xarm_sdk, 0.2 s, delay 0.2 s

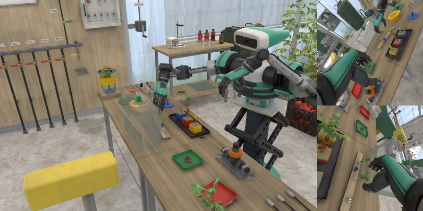R 614 -239 131, 18 -17 -97, 65 76 -1, 57, tips 15 11 125, 21 83 126, 4 83 125, -12 84 121, -27 85 109. L 496 141 279, 7 -1 -100, -64 76 -5, 58, tips 15 -10 124, 21 -83 126, 4 -83 126, -12 -84 122, -28 -85 109. Base. Camera 1436 803 743, -56 -72 -42, -78 63 -5
right.set_servo_cartesian([613.6, -239.5, 130.6, -179.6, 14.3, 139.3])
right.set_gripper_position(504)
right.move_thumb(14.9, 10.8, 124.8)
right.move_index(21.2, 82.8, 125.5)
right.move_middle(3.9, 82.7, 125.2)
right.move_ring(-12.4, 83.5, 121.5)
right.move_little(-27.3, 85.0, 109.3)
left.set_servo_cartesian([495.6, 140.9, 279.1, -176.9, 2.8, -139.8])
left.set_gripper_position(510)
left.move_thumb(15.0, -10.5, 124.5)
left.move_index(21.2, -82.9, 125.6)
left.move_middle(4.0, -83.3, 125.7)
left.move_ring(-12.4, -83.8, 122.0)
left.move_little(-27.7, -85.5, 109.2)
base.move(0.0, 0.0, 0.0)

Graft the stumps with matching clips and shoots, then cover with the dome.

right.set_servo_cartesian([615.4, -240.7, 119.3, -179.6, 14.3, 139.2])
right.move_index(21.3, 82.3, 125.4)
right.move_middle(4.0, 83.2, 125.3)
right.move_ring(-12.4, 83.3, 121.4)
right.move_little(-27.2, 84.7, 109.3)
left.set_servo_cartesian([495.6, 141.0, 278.8, -176.9, 2.8, -139.8])
left.set_gripper_position(509)
left.move_thumb(14.7, -10.1, 124.7)
left.move_index(21.2, -83.1, 125.6)
left.move_middle(3.9, -83.4, 125.7)
left.move_ring(-12.5, -84.0, 122.0)
left.move_little(-27.7, -86.1, 109.1)
